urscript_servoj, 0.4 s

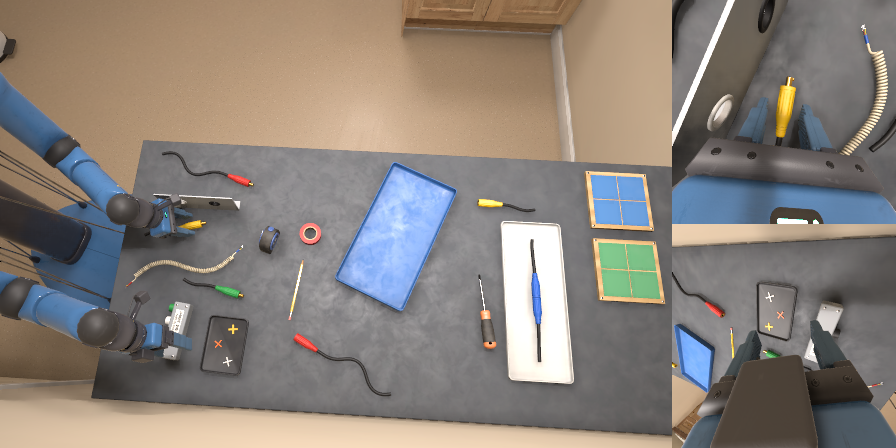R joints -2 34 91 -1 -102 64, 681 -202 158, 39 -1 -92, -82 -46 -34, 72. L joints -22 9 103 -21 -95 -132, 533 116 24, 37 23 -90, 52 -85 0, 44. Torso joints 631. Base. Camera 1072 -122 1297, -10 28 -95, 95 31 -1
servoj([-0.0323, 0.5892, 1.5859, -0.0261, -1.7779, 1.1222]) # right
rq_move(59) # right
servoj([-0.3858, 0.1496, 1.8013, -0.3593, -1.6655, -2.2966]) # left
rq_move(136) # left
set_torso([0.631])
set_base([0.000, 0.000, 0.0000])

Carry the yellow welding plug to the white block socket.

servoj([-0.3836, 0.1489, 1.7891, -0.3580, -1.6513, -2.2934]) # left
rq_move(244) # left
set_base([0.000, 0.000, -0.0002])
